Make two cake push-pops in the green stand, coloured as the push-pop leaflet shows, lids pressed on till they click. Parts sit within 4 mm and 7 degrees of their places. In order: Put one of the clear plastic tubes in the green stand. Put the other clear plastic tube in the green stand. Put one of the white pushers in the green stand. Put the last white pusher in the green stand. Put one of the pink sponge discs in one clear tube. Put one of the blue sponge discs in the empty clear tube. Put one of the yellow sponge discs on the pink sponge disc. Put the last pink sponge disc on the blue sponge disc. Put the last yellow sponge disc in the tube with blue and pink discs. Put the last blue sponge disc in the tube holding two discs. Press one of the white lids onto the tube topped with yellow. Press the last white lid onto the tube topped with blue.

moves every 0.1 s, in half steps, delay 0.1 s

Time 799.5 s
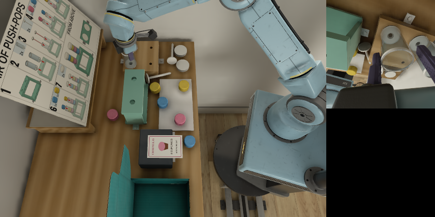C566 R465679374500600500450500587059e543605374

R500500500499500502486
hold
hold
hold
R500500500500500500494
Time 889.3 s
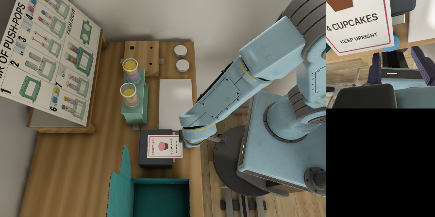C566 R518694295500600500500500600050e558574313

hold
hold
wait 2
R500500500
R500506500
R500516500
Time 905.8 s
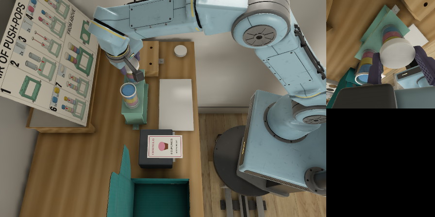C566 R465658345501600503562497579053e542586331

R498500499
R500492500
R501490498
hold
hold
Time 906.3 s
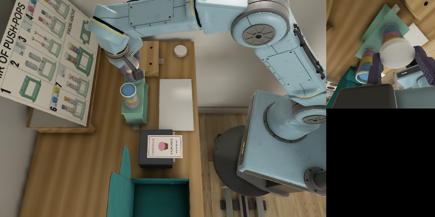C566 R465656345501600501562498579053e543585331

hold
R500506500
R500510500500500500510
hold
R500502500
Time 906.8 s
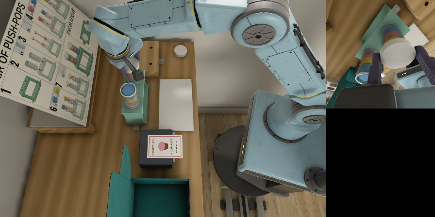C566 R465657345501600502562498579063e542585331

hold
hold
hold
R498482499
R503462500500500500503
R527452521
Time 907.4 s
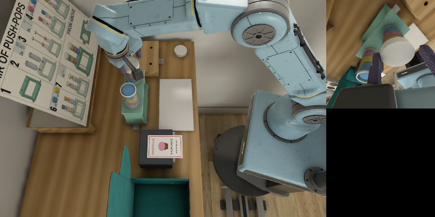C566 R465654345501600502562498579064e543585331

R551456548
R564482571497500500500
R563516578
R559544580
R557560573
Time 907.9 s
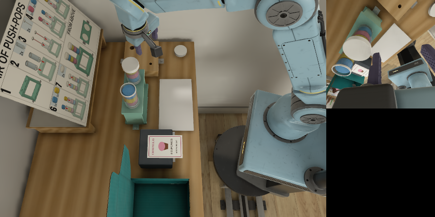C566 R481653363501600500562499579066e554578338

R552570566
R550574562
R550578560500500500500
R551582558
R548584555
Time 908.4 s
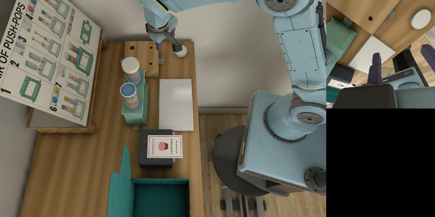C566 R495673380500600500561500579066e555579347

R546584554
R545584553
R543578549
R534562537
R523540523
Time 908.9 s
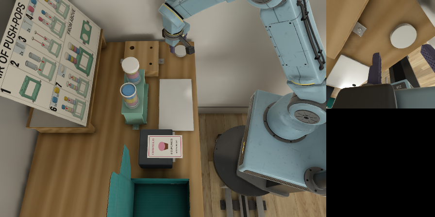C566 R506694393500600500562500579066e552586358

R511520511
hold
hold
hold
R500500500499500502500
R500506500
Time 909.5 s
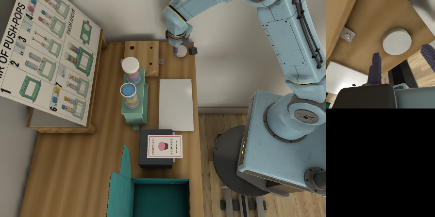C566 R507697395500600500562500579066e552587360

R500516500
R500524503
R502526504
R505526504
R503524502
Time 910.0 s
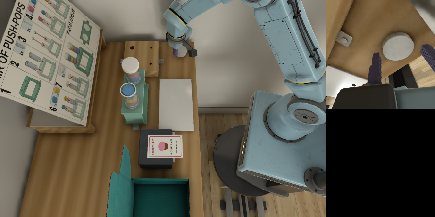C566 R508702395500600500562500579066e550590363

R502518504
hold
hold
R500500500500500500476
R500500500
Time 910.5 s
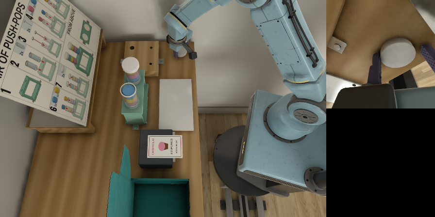C566 R508705396500600500562500579066e549591364

hold
hold
hold
hold
hold
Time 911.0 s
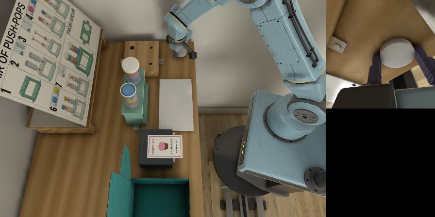C566 R508705396500600500562500579053e549591364

hold
R498484496
R496468486
R487452465
R476442443
R470438431
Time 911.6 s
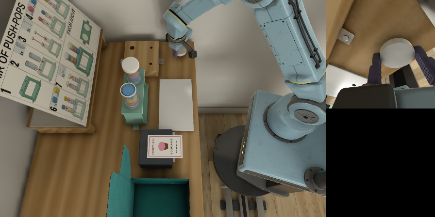C566 R506697390500600500562500579053e552585356

R468436427
R468436427
R470434425
R470434425
R468434427
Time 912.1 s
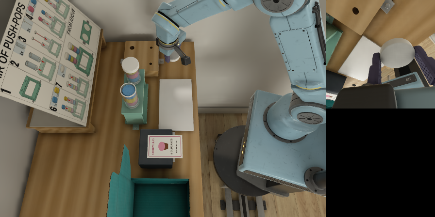C566 R498680370500600500562500579053e556577341

R467436428
R467436426
R464436426
R464436429500500500500
R462436429
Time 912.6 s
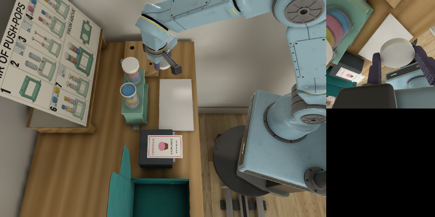C566 R489662350500600500562500579053e559574331

R456438427
R447448428
R442460429
R435484434
R433506440
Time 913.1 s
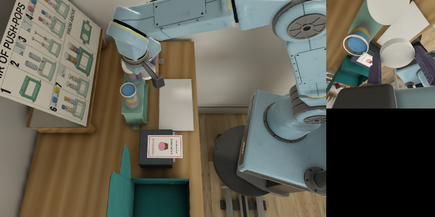C566 R475648331500600500562500579053e552577324

R445518457
R464516474
R483510489
hold
hold
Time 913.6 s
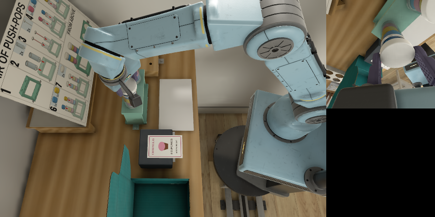C566 R465651323500600500562500579053e545583321

hold
hold
hold
R500508500
R498518499498500499500
R500524497
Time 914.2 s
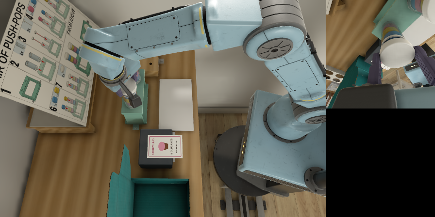C566 R465652323500600500562500579053e544583321

R500524500
R500522500
R500520500
R500520500
R500526500
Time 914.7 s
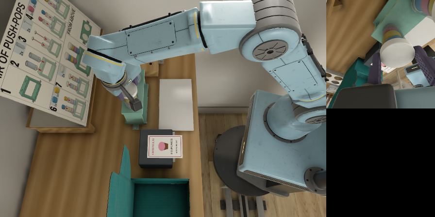C566 R465657322500600500561500579053e543584321

hold
hold
R500516500
R500506500
R500498500
R500490500
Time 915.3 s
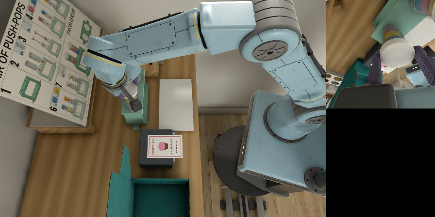C566 R465657323500600500561500579053e543584321

R501488498
hold
hold
hold
hold
R500506500
